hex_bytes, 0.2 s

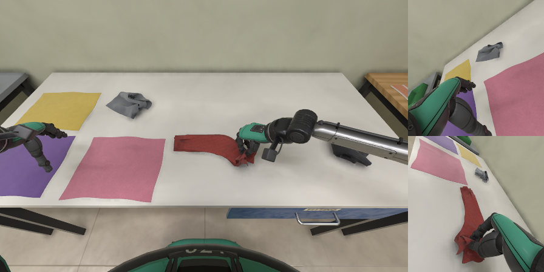R 138 490 313, 0 100 -1, -74 1 68, 1, tips 16 36 125, 21 52 126, 7 53 126, -13 47 121, -27 49 109. L -438 420 271, 1 100 0, 18 0 -98, 96, tips 15 12 123, 21 -106 124, 4 -106 125, -12 -107 122, -28 -105 102. Base. Head 0 49. Camera 1358, 0 79 61, 100 0 0

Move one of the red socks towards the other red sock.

7FC8B37A18047FF75CFFF800800800800800800800800800800800800800800800800800800800800800000800800800800800800800800800800800800800800800800800800800800
